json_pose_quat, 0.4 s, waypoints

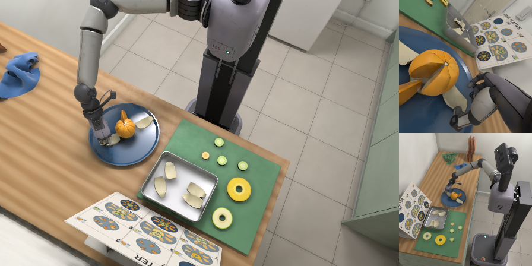R 533 -250 37, 0 0 -100, 64 77 0, 31, tips 13 9 91, 13 69 91, 5 37 62, -8 34 55. Base. Camera 800 160 1016, -42 -11 -90, -44 89 10
{"arm": {"position": [0.533, -0.250, 0.037], "rotation": [0.001, 0.340, 0.940, 0.000], "gripper": 0.031, "thumb": [0.013, 0.009, 0.091], "index": [0.013, 0.069, 0.091], "middle": [0.005, 0.037, 0.062], "ring": [-0.008, 0.034, 0.055]}, "base": [0.000, 0.000, 0.000]}

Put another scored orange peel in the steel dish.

{"arm": {"position": [0.533, -0.250, 0.006], "rotation": [0.001, 0.330, 0.944, 0.000], "index": [0.012, 0.069, 0.091], "middle": [0.005, 0.037, 0.063], "ring": [-0.008, 0.033, 0.056]}}
